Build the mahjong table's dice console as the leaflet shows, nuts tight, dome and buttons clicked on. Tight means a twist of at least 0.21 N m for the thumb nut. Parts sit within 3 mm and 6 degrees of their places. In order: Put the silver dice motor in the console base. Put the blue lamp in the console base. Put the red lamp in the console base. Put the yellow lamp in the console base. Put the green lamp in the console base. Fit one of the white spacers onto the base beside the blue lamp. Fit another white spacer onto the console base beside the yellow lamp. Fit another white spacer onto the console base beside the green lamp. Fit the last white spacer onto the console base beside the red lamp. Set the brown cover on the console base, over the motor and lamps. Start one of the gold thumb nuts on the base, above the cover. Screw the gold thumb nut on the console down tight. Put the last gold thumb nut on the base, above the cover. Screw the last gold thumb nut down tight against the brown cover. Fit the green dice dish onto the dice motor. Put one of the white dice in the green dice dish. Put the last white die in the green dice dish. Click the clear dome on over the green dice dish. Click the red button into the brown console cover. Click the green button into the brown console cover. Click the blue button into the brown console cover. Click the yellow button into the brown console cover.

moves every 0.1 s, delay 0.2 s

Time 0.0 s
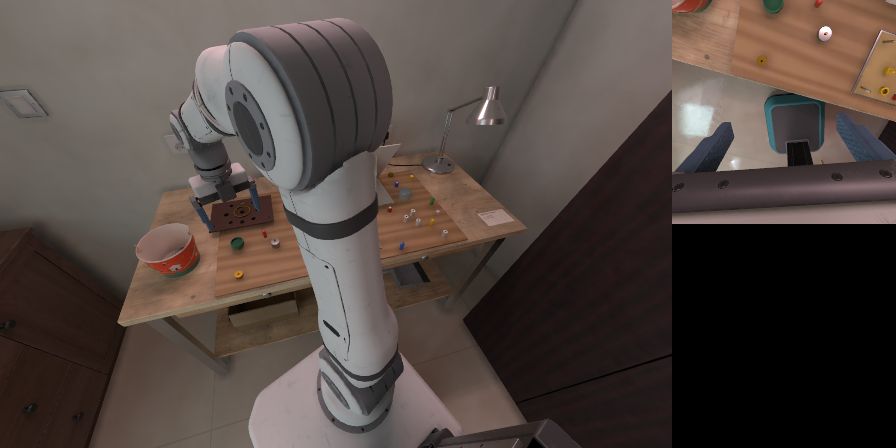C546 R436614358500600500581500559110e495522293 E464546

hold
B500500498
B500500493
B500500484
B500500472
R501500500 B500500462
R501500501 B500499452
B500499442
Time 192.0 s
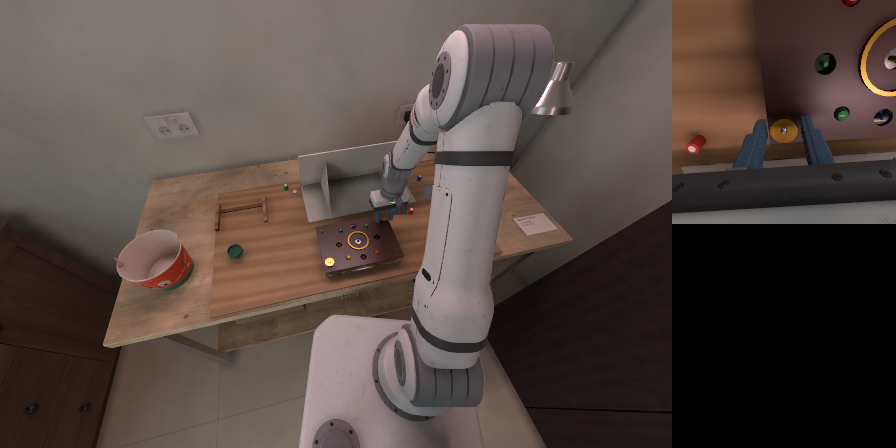C554 R541670372500600500403500475035e541535318 E505554

R501500500500448500500
R501500500500448500500
R500500500500448500500
R500500500500448500500
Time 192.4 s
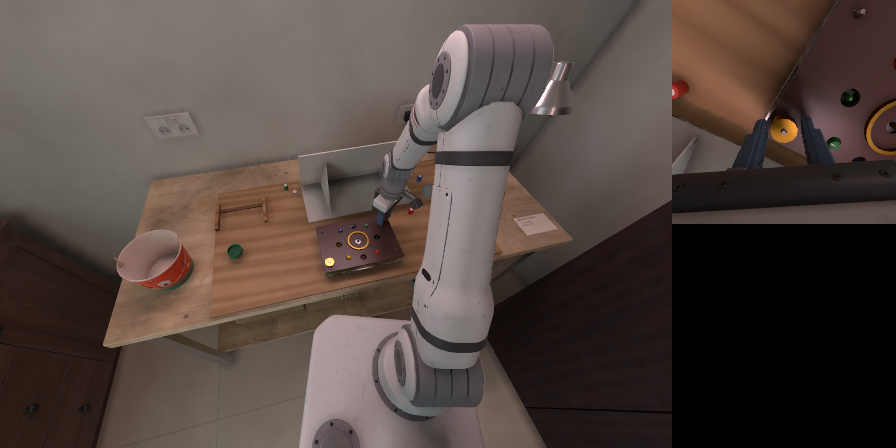C554 R541670372500600500442500419035e541535318 E505554

R500500500500448500500
R500500500500448500500
R500500500500448500500
R500500500500448500500
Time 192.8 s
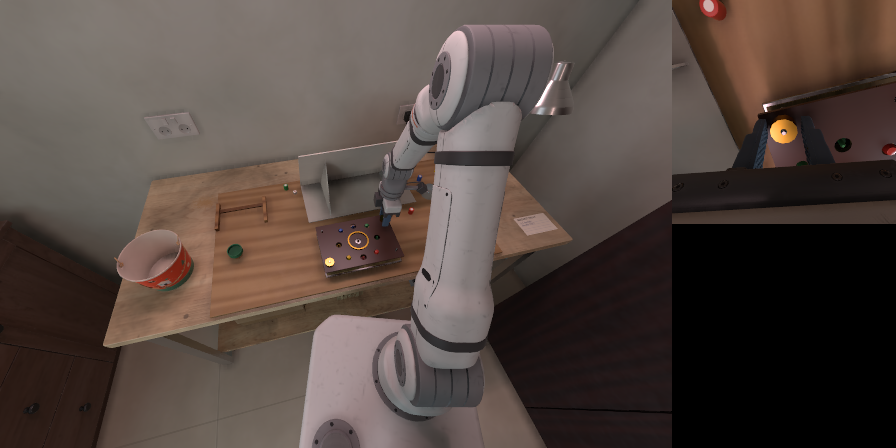C554 R541671372500600500516500401035e541535319 E505554

R500500500500448500500
R500500500500448500500
R500500499500448500500
R500499499500448500500
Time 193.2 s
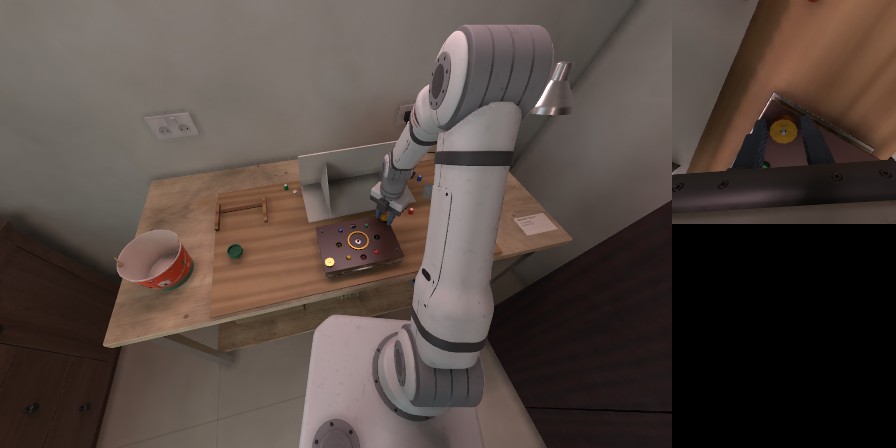C554 R541671372500600500581500442035e541535319 E505554

R500499500500451500500
R500500500500469500500
hold
hold
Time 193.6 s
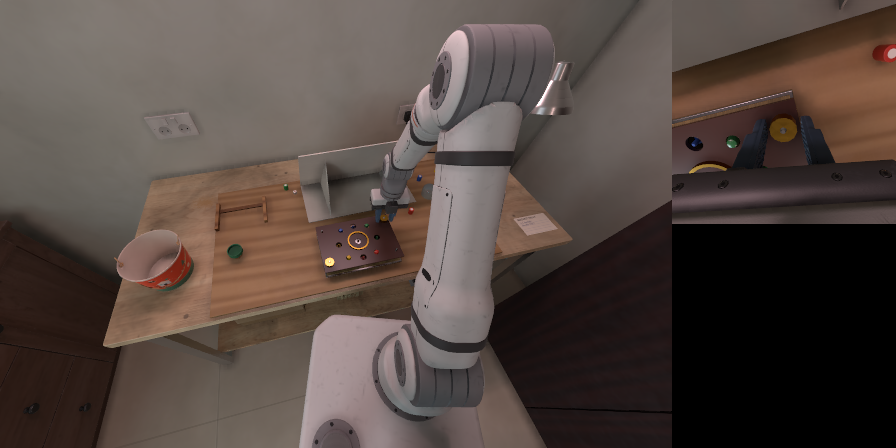C554 R541670372500600500599500515035e541535318 E505554

hold
R500500500500500500465
hold
hold
R500499500
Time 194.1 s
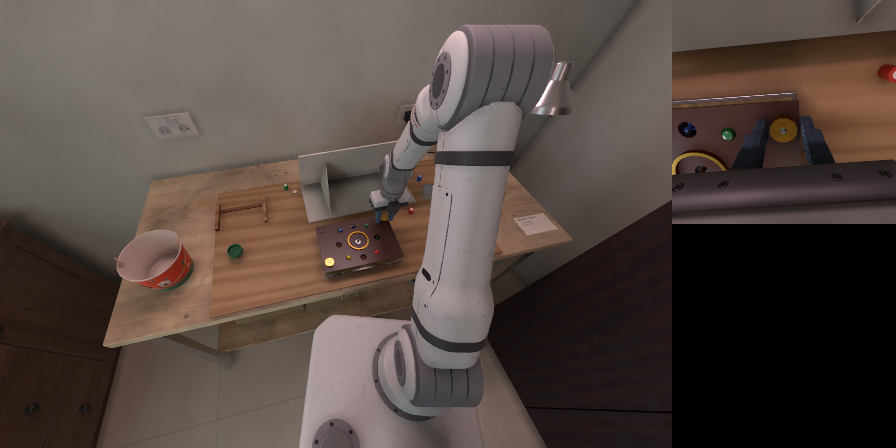C554 R541671372500600500597500524035e541535319 E505554

hold
hold
R501499500500512500500
R501499500500533500500
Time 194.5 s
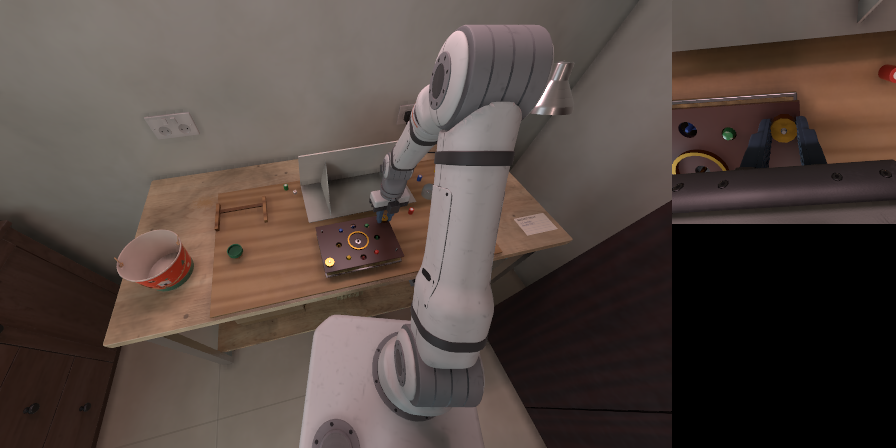C554 R541671372500600500597500524025e541535319 E505554

R501499500500548500500
R501499500500554500500
R501499500500555500500
R501499500500554500500
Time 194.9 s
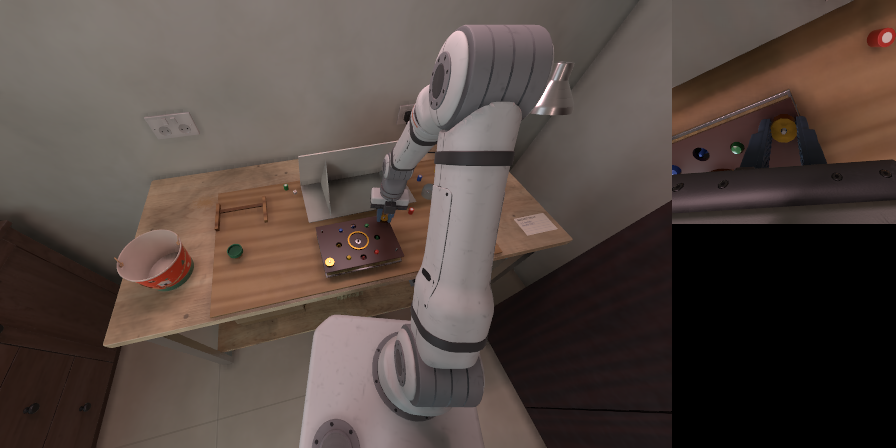C554 R541671372500600500598500482025e541535319 E505554

R501499500500554500500
R501499500500554500500
R501499500500554500500
R501499500500554500500
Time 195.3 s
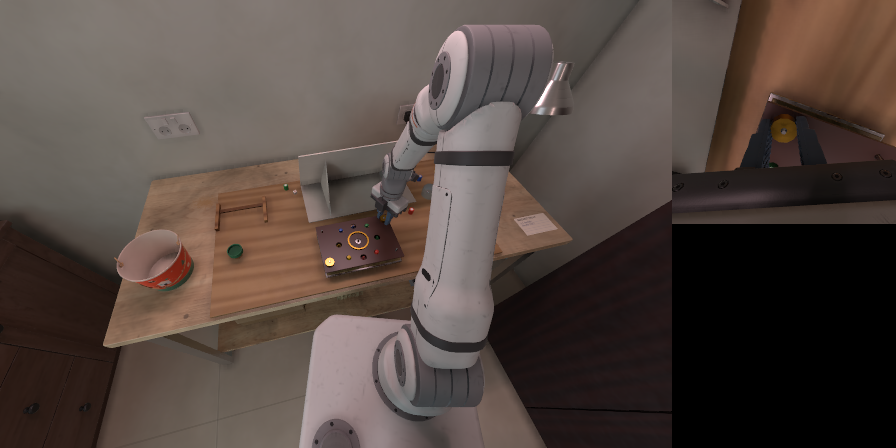C554 R541671372500600500555500416025e541535318 E505554

R501499500500554500500
R501500500500554500500
R501500500500548500500
R501499499500536500500
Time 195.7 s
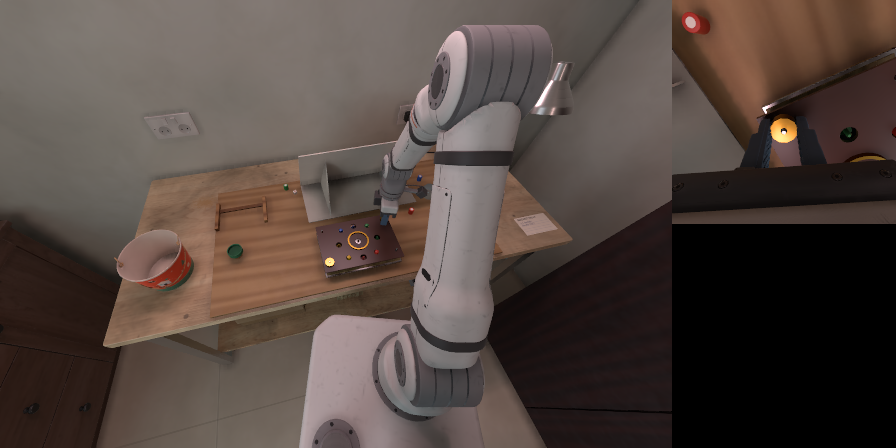C554 R541671372500600500478500402025e541535319 E505554

R501499499500523500500
R501499499500511500500
hold
hold
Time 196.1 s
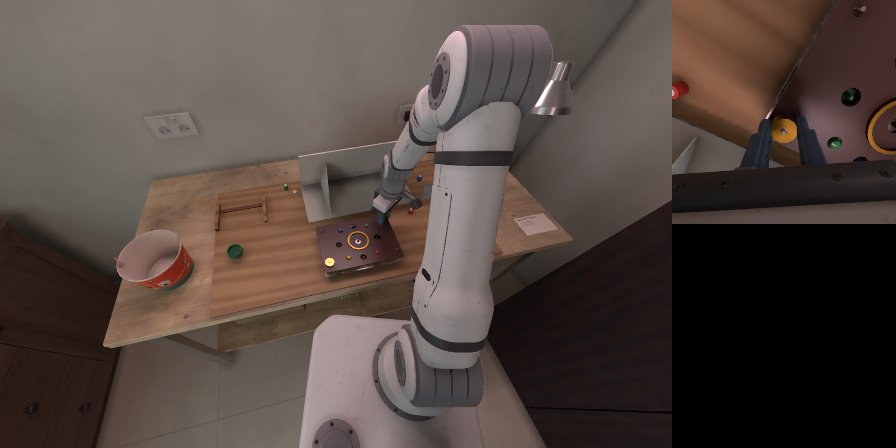C554 R541671372500600500431500427025e541535318 E505554

R501499500500502500537
hold
hold
hold
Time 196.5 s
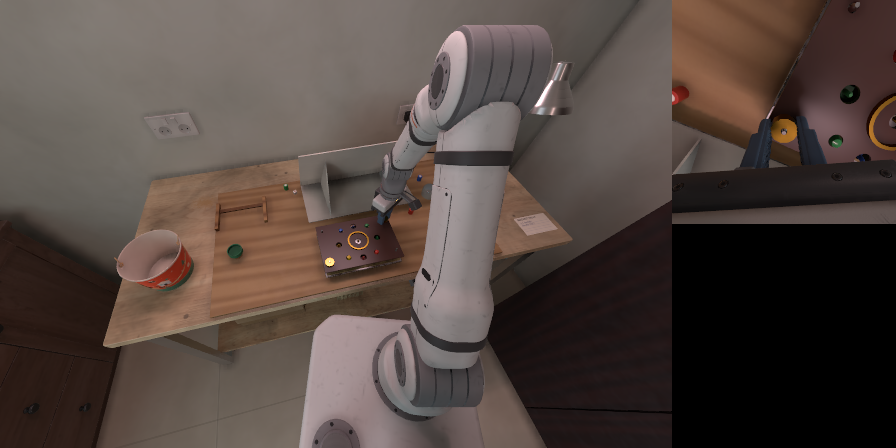C554 R541671372500600500430500429025e541535319 E505554

hold
hold
hold
hold
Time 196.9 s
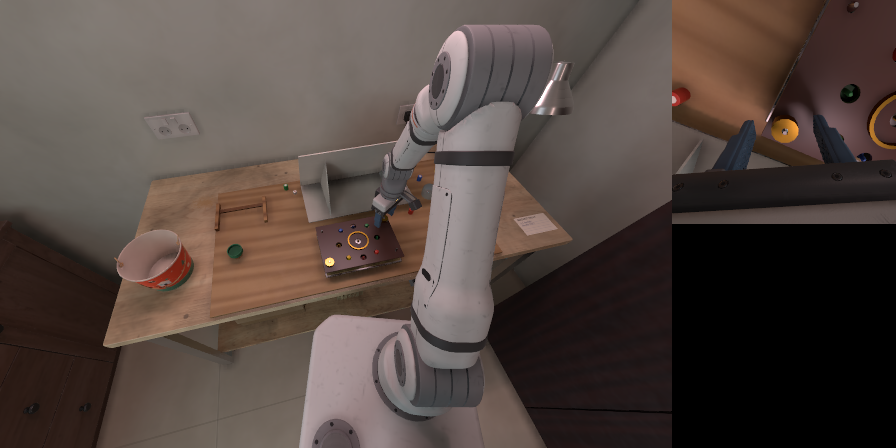C554 R541671372500600500429500430062e541535319 E505554

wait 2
R499494499
R499484499500499500500
R490479497500495500500
R474480494500489500500
R460484492500482500500
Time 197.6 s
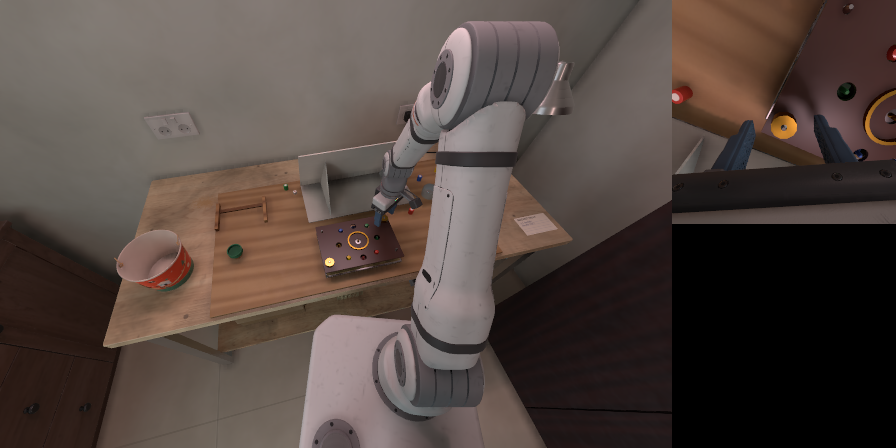C554 R541667372500600500429500429062e541533316 E505554

R453488491500475500500
R450491490500471500500
R449493489499468500500
R449496489499465501500
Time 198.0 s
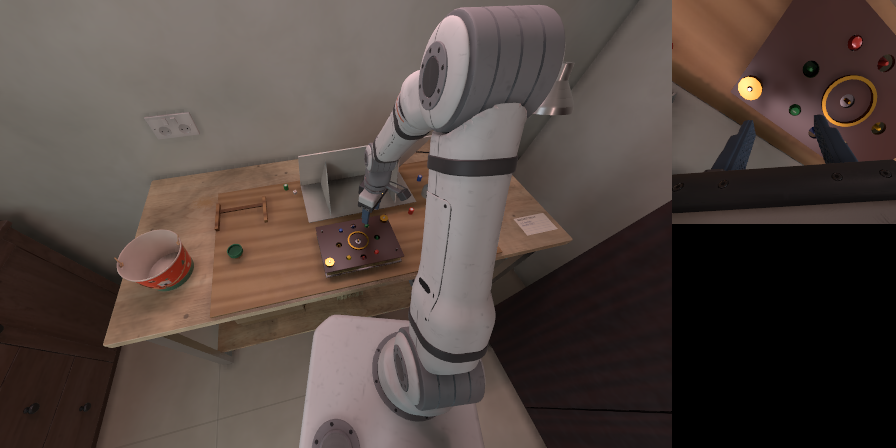C554 R526660369501600500450501414062e533530310 E505554

R450497491500463501500
R452498491500463500500
R453500491500463500500
R453502492499463501500
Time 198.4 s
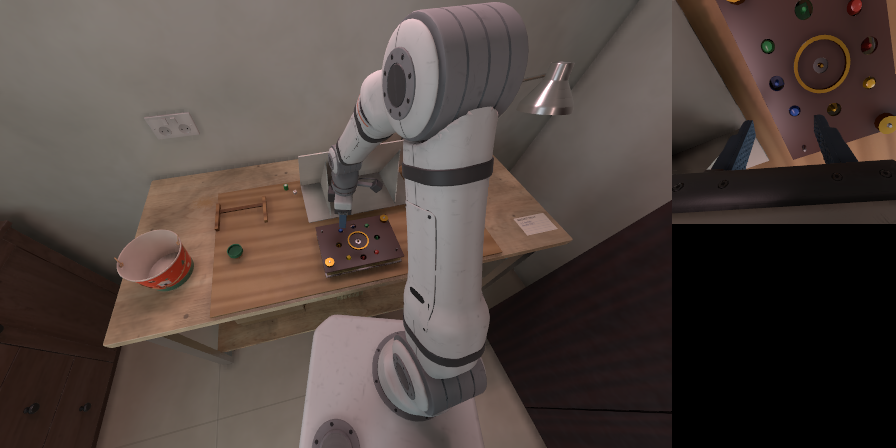C554 R504658364501600500500500400062e524529306 E505554

R453503493499463501500
R452506493500464501500
R451509492500464501500
R451511491500464500500
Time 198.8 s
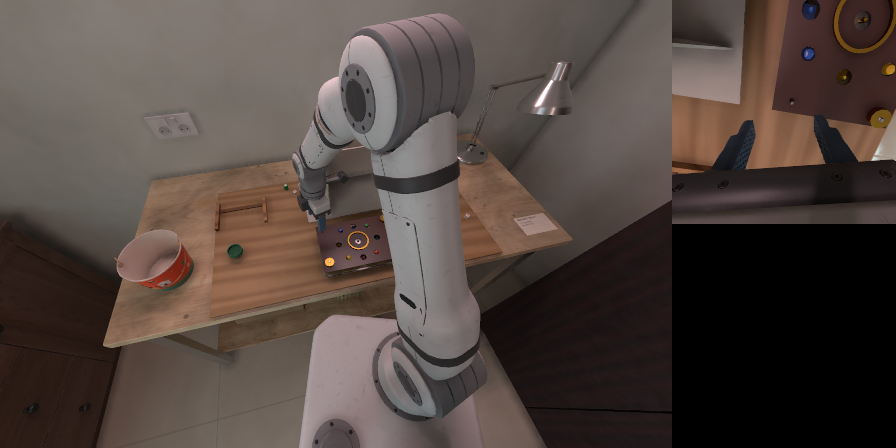C554 R483659361501600500553499415062e514531306 E505554

R451510489500465500500
R450509487500467501500
R451508487500469501500
R451508487500472500500
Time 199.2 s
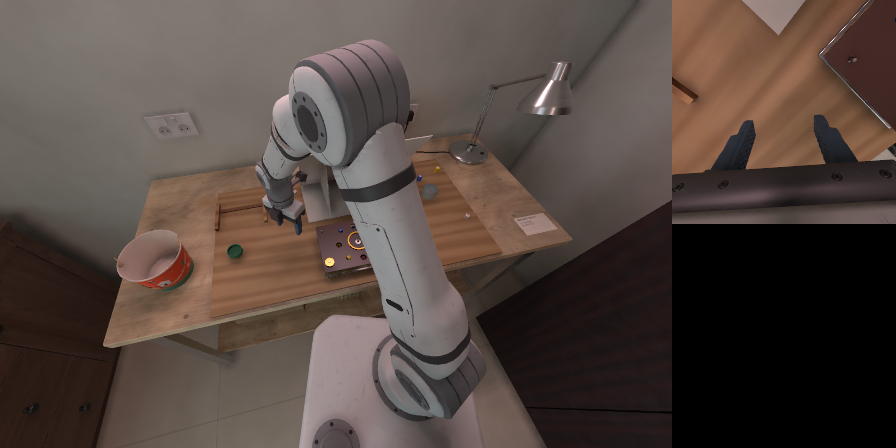C554 R462663357501600500590499455062e502537307 E505554

R450507486500475500500
R450506485500478501500
R452506485500481501500
R458505487500485500500
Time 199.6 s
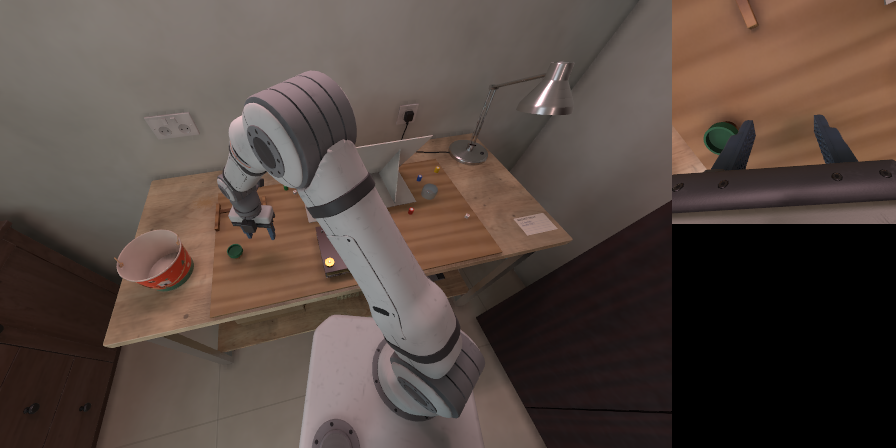C554 R440667351501600500600499497062e489543305 E505554

R467504490499490500500
R480502494499495501500
R492500498500498501500
hold
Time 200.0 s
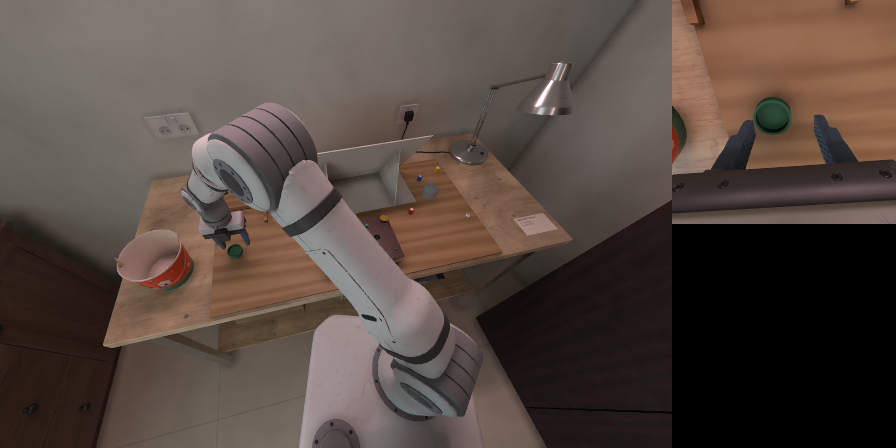C554 R422669346501600500598499521062e479550304 E505554

hold
hold
R501509500
R501518500
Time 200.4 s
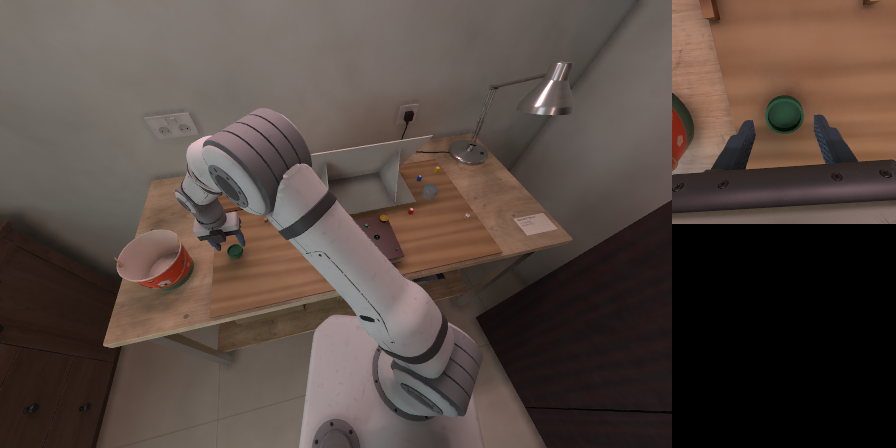C554 R419669345500600500597500522062e478551303 E505554

R501521500
R500516500
R501509499
hold
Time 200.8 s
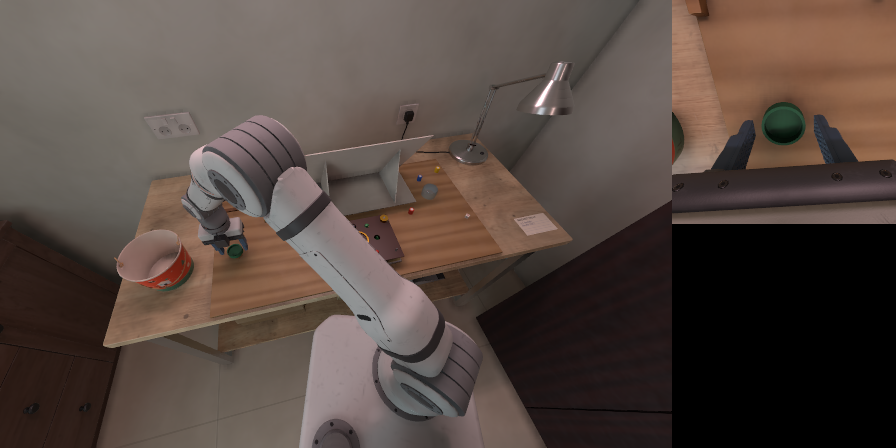C554 R420676345500600500597500522062e476554305 E505554

R500500500
hold
R500500500500500500460
R500500500500500500460
R500499500500500500460
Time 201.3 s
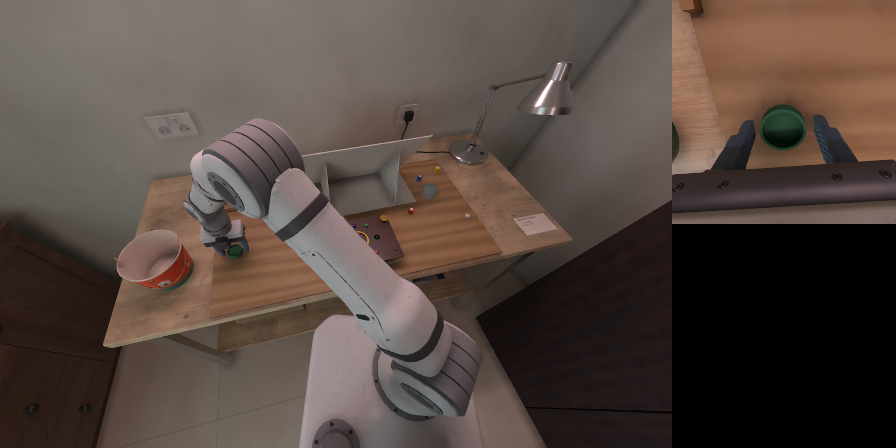C554 R420678345500600500597500522062e475555305 E505554

R500499500500500500460
R500500500500500500460
R500500500500500500490
R500498500500500500490
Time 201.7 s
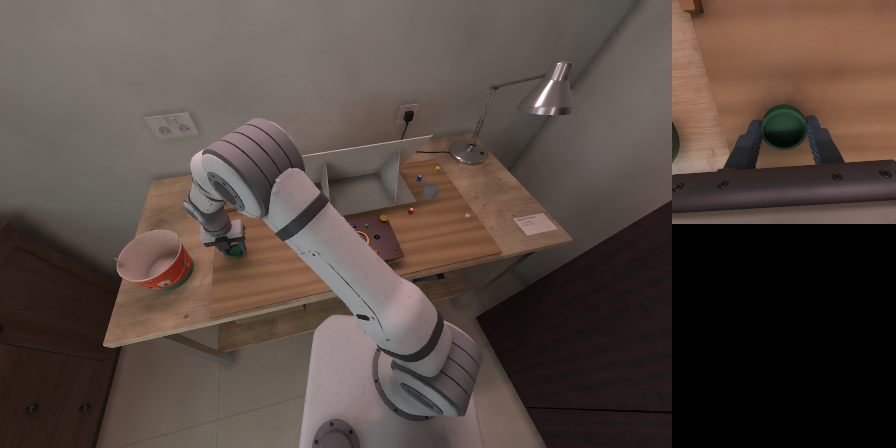C554 R420677345500600500597500522046e475555305 E505554

R500488500500500500490
R501479500
R508479501
R519486503
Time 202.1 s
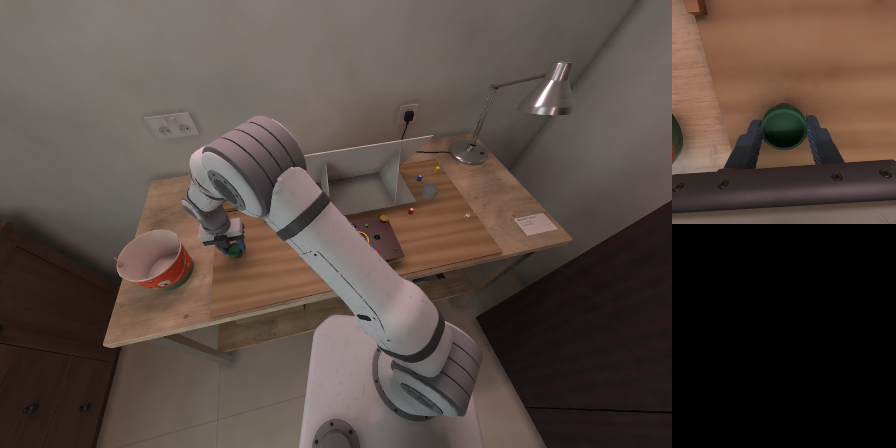C554 R420674345500600500597500522046e476554305 E505554

R534488506
R546487508
R552486508
R552486507
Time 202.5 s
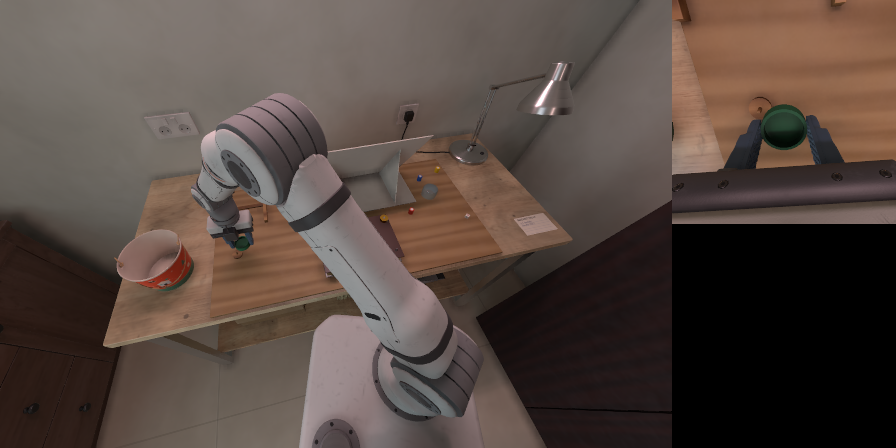C554 R431668347500600500597500522046e483547304 E505554

R552486506
R553486505
R554488504
R554489503
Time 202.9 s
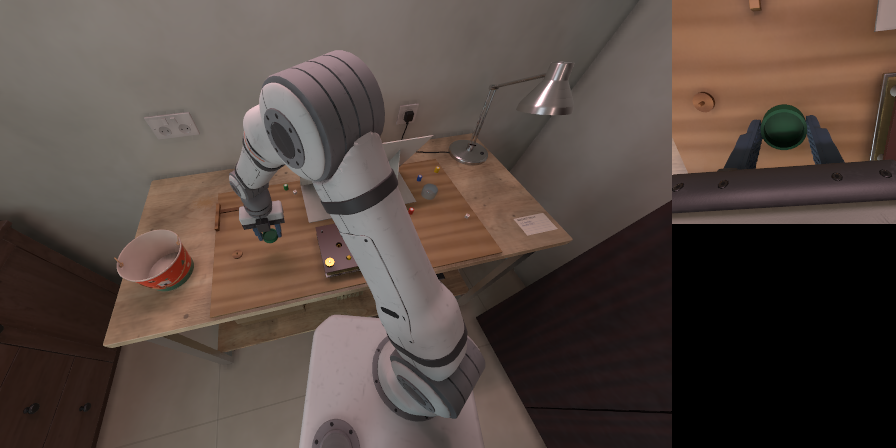C554 R450662350500600500597500522046e497537303 E505554

R554491502
R554494501
R554498501
R554501500
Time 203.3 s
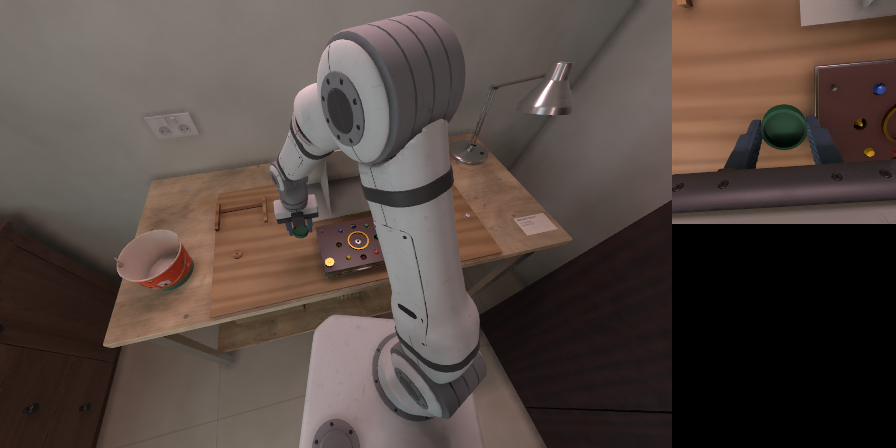C554 R477657351499600500597501522046e511529300 E505554

R554505500
R554509501
R551511502
R545512501
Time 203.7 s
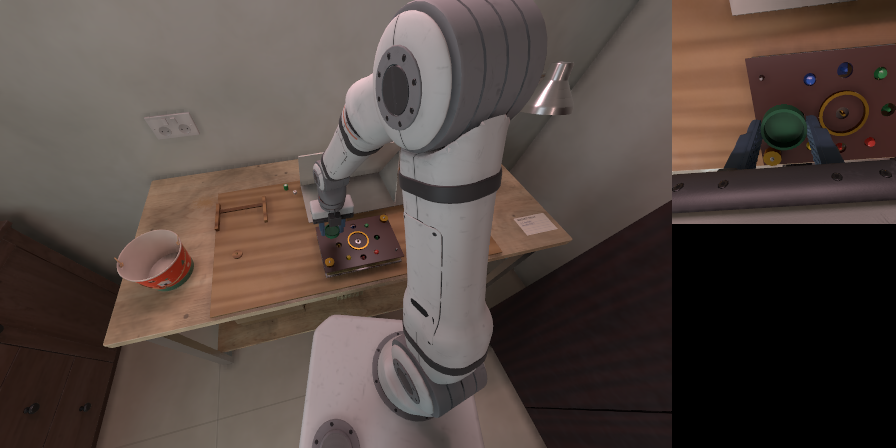C554 R501658351499600500597501522046e522526299 E505554

R532510500
R518507501
R507506501
R501505500
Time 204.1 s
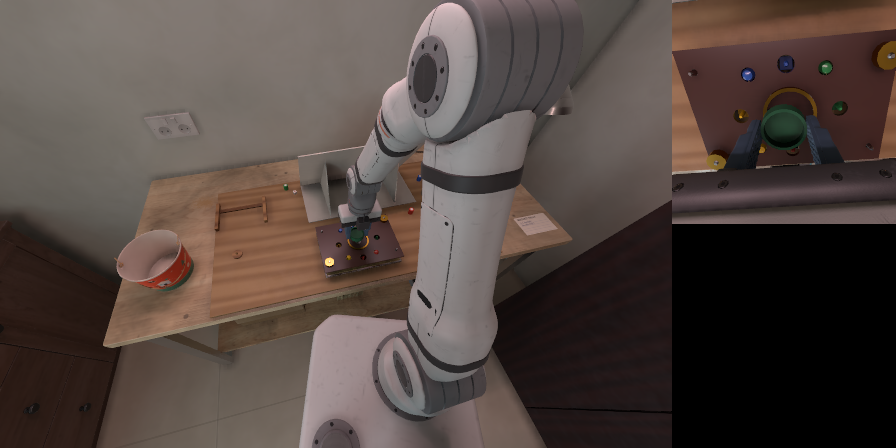C554 R517663351500600500597501522046e529526301 E505554

hold
R500500500
hold
hold
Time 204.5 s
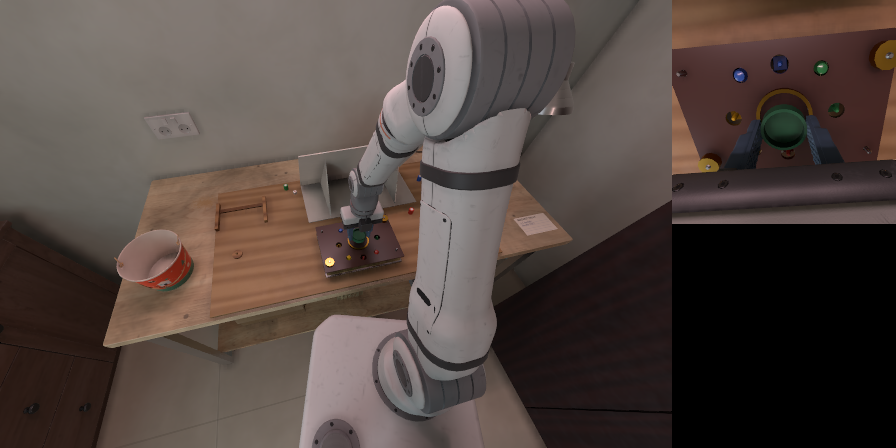C554 R518664351500600500597500522046e530526303 E505554

R500503501
R500505501
R500506500
R500507500
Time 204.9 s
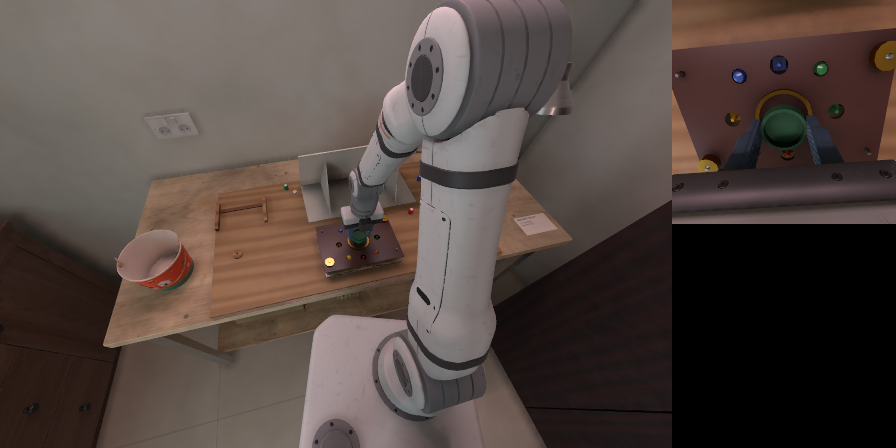C554 R519665351500600500597500522046e530527304 E505554

R500509500
R500509500
R500506500
hold
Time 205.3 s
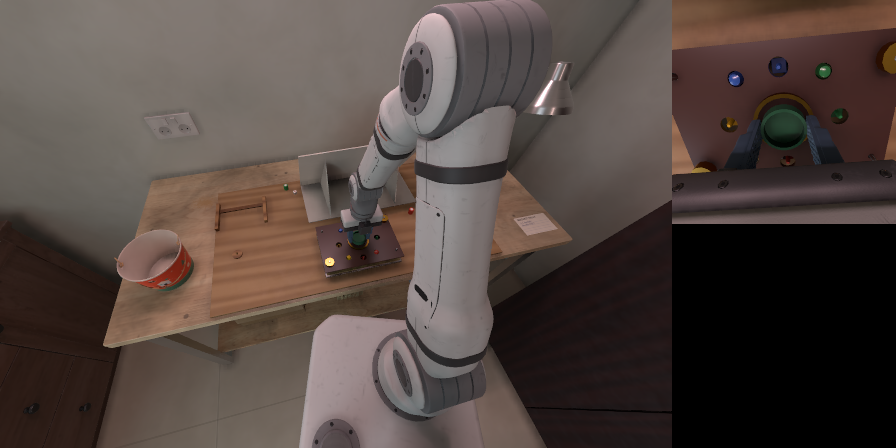C554 R519669351500600499597500522046e529528306 E505554

hold
R500501500500500500511
hold
hold
hold
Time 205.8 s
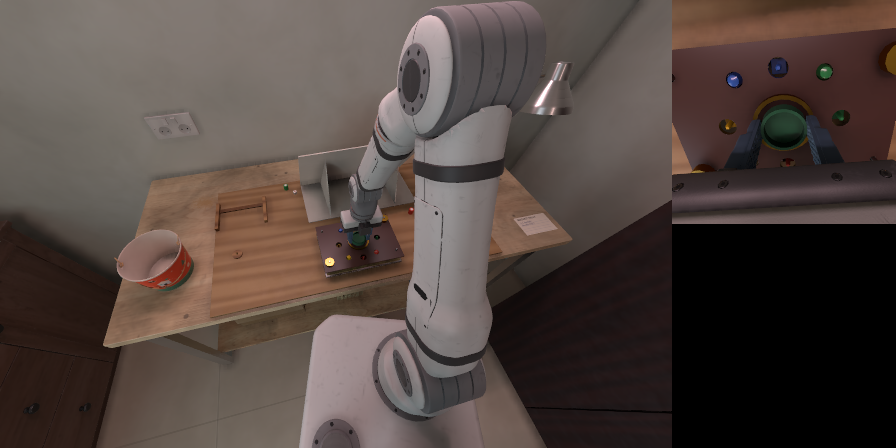C554 R519669351500600500597500522046e529529308 E505554

R500494499
R500484499
R500482500
R500490500
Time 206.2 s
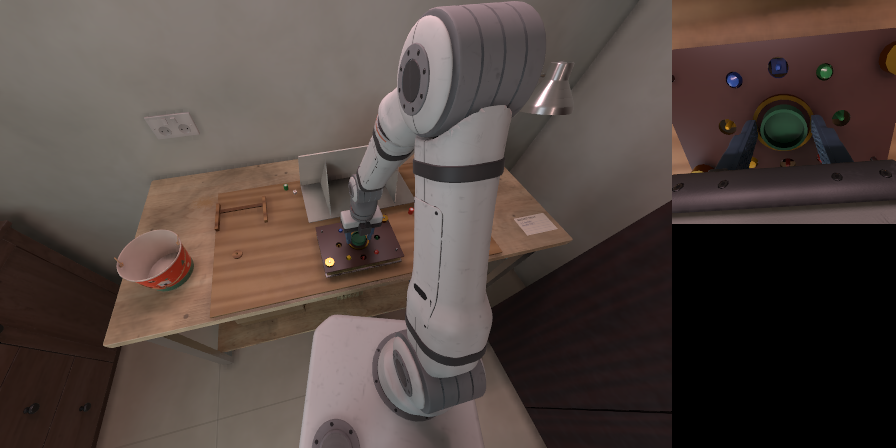C554 R519669351500600500597500522057e529528307 E505554

hold
hold
hold
R493489505502504500470
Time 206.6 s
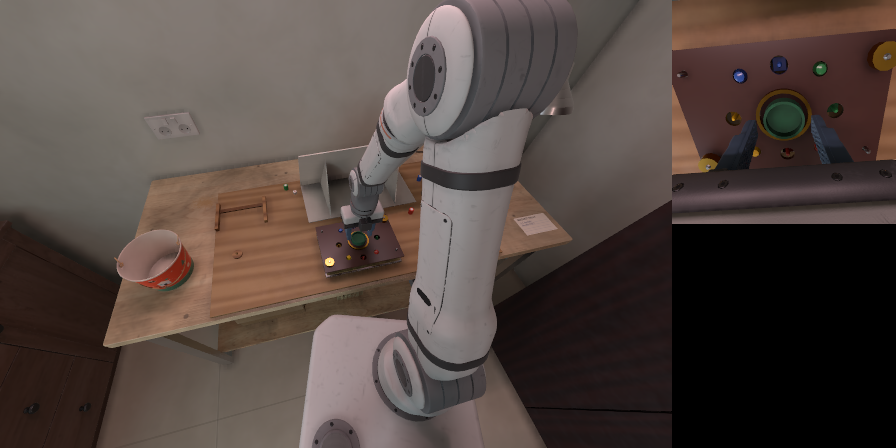C554 R519664351500600500597500522057e530526303 E505554

R484480511503508501500
R471481519506513501500
R460489527508518501500
R455497530510522500500
